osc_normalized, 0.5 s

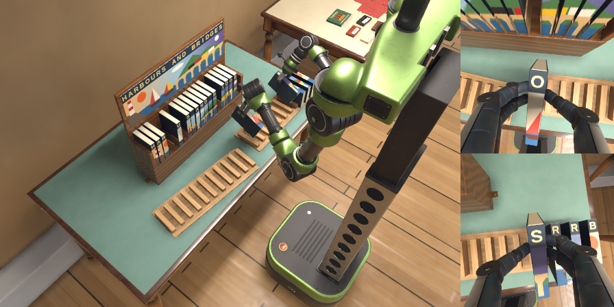R 533 -290 181, 33 -8 -94, -5 -100 7, 18, tips 0 -17 145, 12 18 146, -12 18 147. L 537 5 193, 33 7 -94, 1 -100 -7, 18, tips 0 17 144, 12 -18 146, -12 -18 146. Base. Camera -154 982 1480, 37 -47 -80, -78 -62 0

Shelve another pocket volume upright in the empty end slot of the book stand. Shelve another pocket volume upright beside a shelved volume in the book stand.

[-0.012, 0.398, 0.219, -0.009, -0.535, -0.002, 0.95, 0.000, 0.000, 0.000, 0.000, 0.000, 0.000, 0.000, 0.000, 0.000, -0.012, 0.732, 0.176, -0.017, -0.546, 0.003, 0.95, 0.000, 0.000, 0.000, 0.000, 0.000, 0.000, 0.000, 0.000, 0.000, 0.000, 0.000, 0.000]
